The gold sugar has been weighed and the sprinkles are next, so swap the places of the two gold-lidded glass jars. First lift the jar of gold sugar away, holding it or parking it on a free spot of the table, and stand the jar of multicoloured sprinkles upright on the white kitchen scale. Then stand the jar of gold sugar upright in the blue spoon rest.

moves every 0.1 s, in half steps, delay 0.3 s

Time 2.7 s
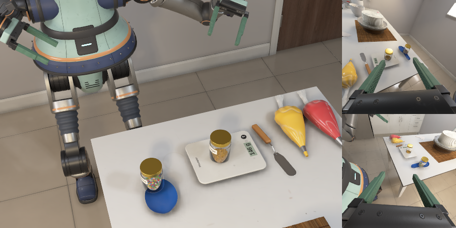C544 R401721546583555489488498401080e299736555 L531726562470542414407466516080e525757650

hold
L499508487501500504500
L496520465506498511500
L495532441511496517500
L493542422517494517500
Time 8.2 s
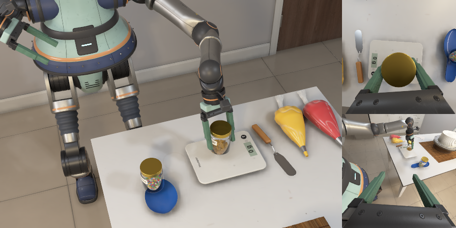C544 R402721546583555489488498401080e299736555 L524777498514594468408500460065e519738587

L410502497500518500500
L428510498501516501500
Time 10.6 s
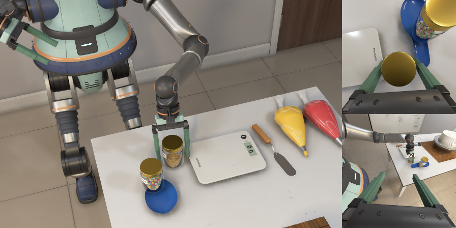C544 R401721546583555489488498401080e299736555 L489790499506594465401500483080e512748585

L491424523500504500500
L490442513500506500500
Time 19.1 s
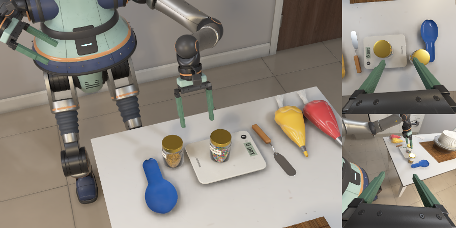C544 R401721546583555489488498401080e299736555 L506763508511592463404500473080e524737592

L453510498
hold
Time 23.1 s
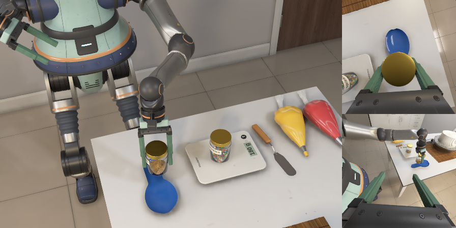C544 R401721546583555489488498401080e299736555 L476778480503593462400500493065e499737570

L493520490
L494522494
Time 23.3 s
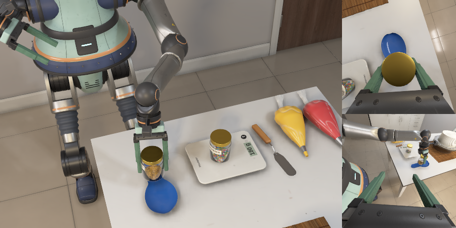C544 R401721546583555489488498401080e299736555 L474779476502593462400500495065e494735567

L497524497
L500522500
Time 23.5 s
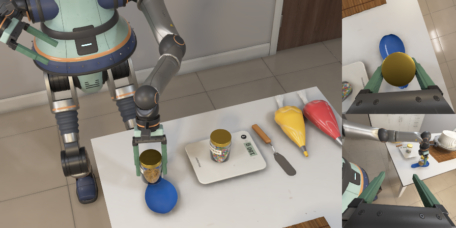C544 R401721546583555489488498401080e299736555 L473781475501592462400500496065e492735566

L500516500
L500508500
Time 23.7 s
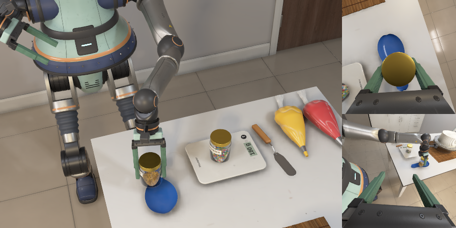C544 R401721546583555489488498401080e299736555 L472784474501592462400500496065e490736566

hold
hold
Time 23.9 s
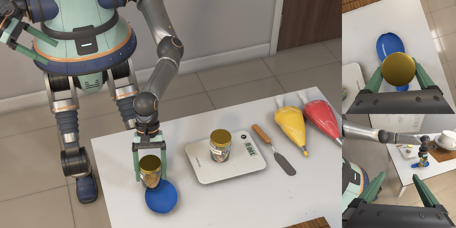C544 R401721546583555489488498401080e299736555 L472786474501592462400500496065e490737566

L501502501500500500515
hold
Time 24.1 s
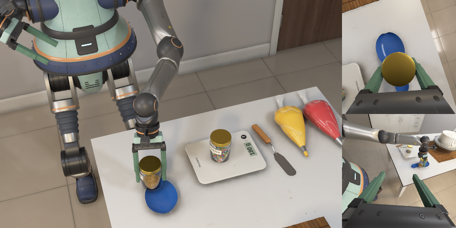C544 R401721546583555489488498401080e299736555 L472787474502592461400500496065e490737566

hold
hold
L499486504
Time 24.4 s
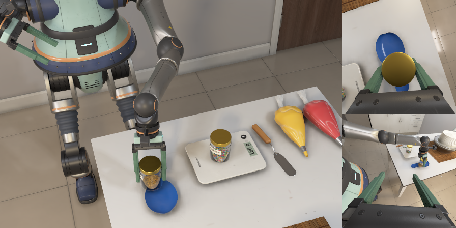C544 R401721546583555489488498401080e299736555 L472787474502592461400500496066e490737566

L499460516
L497432528e528492509
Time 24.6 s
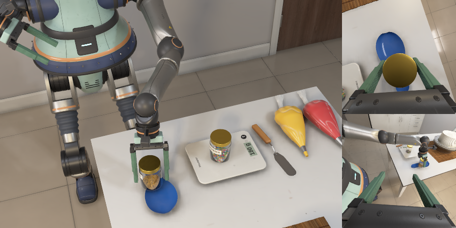C544 R401721546583555489488498401080e299736555 L472787474502592461400500496080e490737566

L497412537e530486507
L496410541
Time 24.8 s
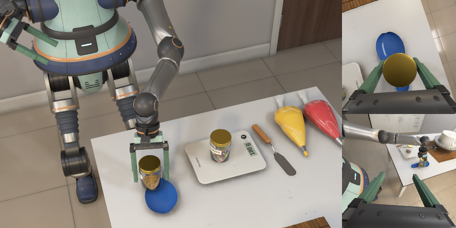C544 R401721546583555489488498401080e299736555 L472786474502592462400500496080e491737567

L497418542
L497432548
